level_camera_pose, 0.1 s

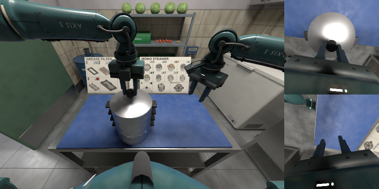R 236 267 313, 0 100 0, -47 0 88, 43. L -48 234 298, 1 100 0, 100 -1 -10, 33. Base. Head 0 40. Camera 526, 0 64 77, 100 0 0
R559567328500600500453500588043 L488559324501600500600499490033 B500500500 E500500

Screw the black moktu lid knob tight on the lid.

L488560324501600500585499447023
